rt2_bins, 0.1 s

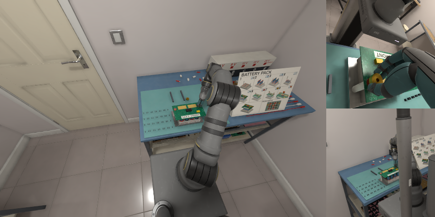R 414 -175 110, -1 -2 -100, -74 67 0, 18, tips 13 23 105, 18 54 105, 3 54 105. Base. Camera 13 145 652, 60 -11 -80, -18 -98 0

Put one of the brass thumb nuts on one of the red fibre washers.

0 128 129 128 129 128 89 248 128 128 128 128 128 128 128 128 128 128 128 128
